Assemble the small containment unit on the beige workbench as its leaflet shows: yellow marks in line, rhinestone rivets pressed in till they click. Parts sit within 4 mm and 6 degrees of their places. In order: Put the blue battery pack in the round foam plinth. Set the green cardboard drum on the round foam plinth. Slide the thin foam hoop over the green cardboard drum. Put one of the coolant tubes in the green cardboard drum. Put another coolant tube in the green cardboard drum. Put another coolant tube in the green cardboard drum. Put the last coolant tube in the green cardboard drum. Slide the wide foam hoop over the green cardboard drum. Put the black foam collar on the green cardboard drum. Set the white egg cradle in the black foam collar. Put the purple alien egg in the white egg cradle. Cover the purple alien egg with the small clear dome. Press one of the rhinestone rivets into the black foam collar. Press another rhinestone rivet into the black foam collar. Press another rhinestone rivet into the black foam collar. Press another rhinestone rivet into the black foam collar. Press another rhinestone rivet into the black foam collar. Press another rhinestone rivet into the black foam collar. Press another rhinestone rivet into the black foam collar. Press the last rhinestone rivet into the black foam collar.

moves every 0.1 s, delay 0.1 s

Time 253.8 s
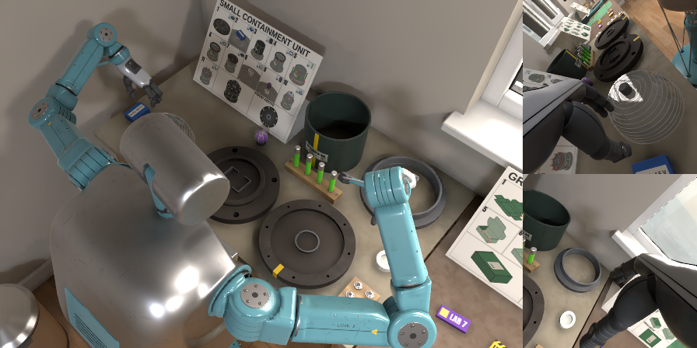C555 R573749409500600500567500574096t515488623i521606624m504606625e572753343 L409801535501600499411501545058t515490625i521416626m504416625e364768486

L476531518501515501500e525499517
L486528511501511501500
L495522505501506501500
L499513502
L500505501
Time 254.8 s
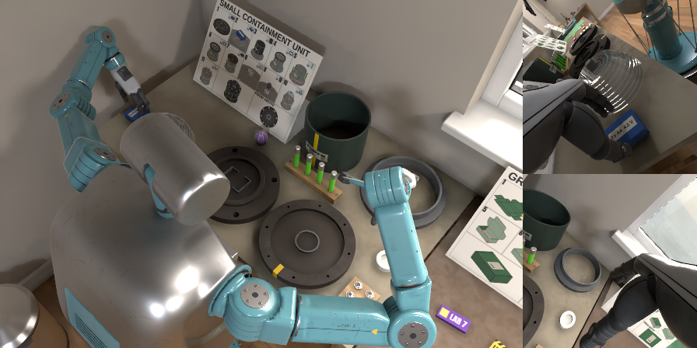C555 R573749409500600500567500574096t515488623i521606624m504606625e572753343 L399816543500600500423500563058t515490625i521416626m504416625e375769493

L502515499
L502518499
L501516500
L500510500
hold
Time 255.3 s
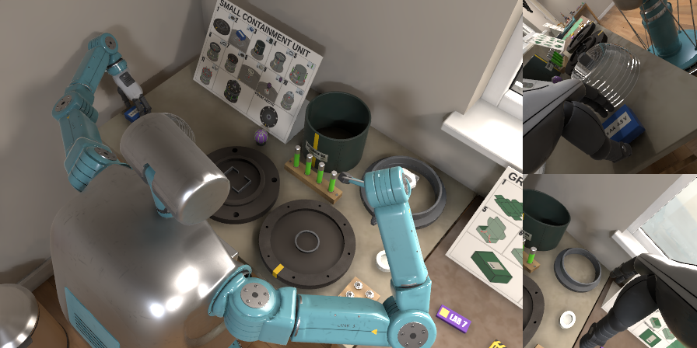C555 R573749409500600500567500574096t515488623i521606624m504606625e572753343 L399823543500600500423500563058t515490625i521416626m504416625e376771493

hold
Lt500497500i500502500m500503500
Lt500495500i500504500m500505500
Lm500505500
Lt500496500i500505500m500505500
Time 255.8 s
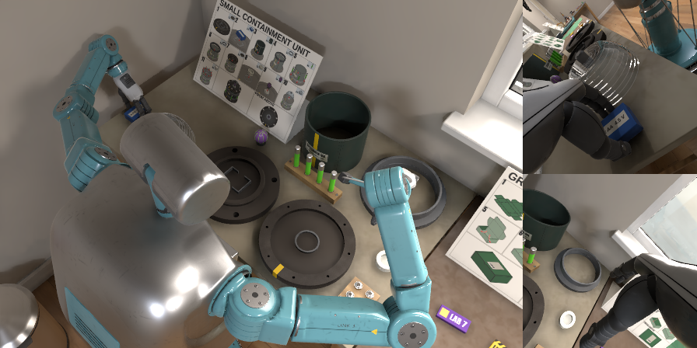C555 R573749409500600500567500574096t515488623i521606624m504606625e572753343 L399824543500600500423500563053t515487625i521419626m504420625e376771492

Lt500496500i500505500m500505500
Lt500496500i500505500m500505500
Lt500496500i500506500m500505500
Lt500501500i500506500m500500499
Lt500497499i500502499m500501499
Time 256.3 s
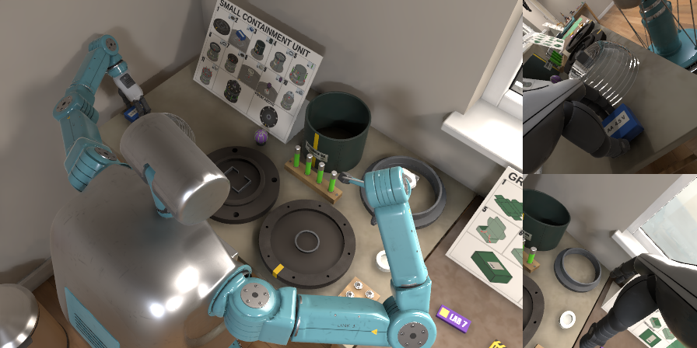C555 R573749409500600500567500574096t515488623i521606624m504606625e572753343 L399824543500600500423500563044t515484625i521425626m504425626e376771492

Lt500491499i500504499m500502499
Lt501484497i500506498m500505499
Lt501485498i500508499
Lm500506499
Li499509499
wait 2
L500491500
L501480500500499500500
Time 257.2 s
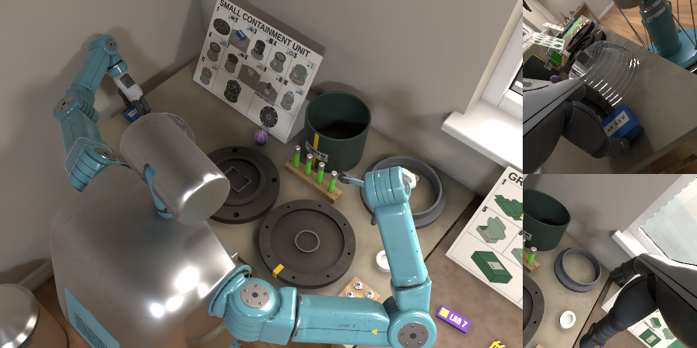C555 R573749409500600500567500574096t515488623i521606624m504606625e572753343 L399824543500600500423500563042t515483624i521426626m504425625e376771492

L504469497500497500500
L509463493500493500500
L516460486500488500500
L523461481500484500500e467482483
L529465477500482500500
